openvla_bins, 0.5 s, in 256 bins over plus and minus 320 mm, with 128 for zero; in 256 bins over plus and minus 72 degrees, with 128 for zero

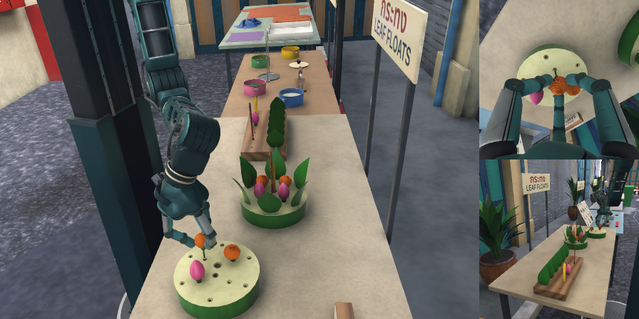R -81 164 777, 26 81 53, 95 -32 3, 28, tips 0 -21 152, 19 11 153, -21 12 152. Base. Camera 629, -8 -86 -50

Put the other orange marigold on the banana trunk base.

128 132 130 128 128 128 23 128 128 128 128 128 128 128 128 128 128 128 128
